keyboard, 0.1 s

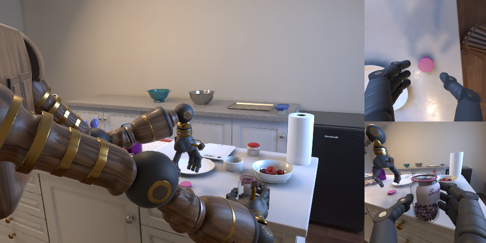R 187 436 834, 10 -2 99, 99 -1 -11, 47, tips 0 -32 145, 23 33 147, 0 33 146, -23 32 146. L -1 467 1090, 0 100 0, -73 0 -68, 62, tips 0 40 145, 23 -39 147, 0 -39 146, -23 -39 146. Camera 540, -1 24 97, 100 3 0

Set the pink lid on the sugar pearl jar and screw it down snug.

R> x15 L> a1
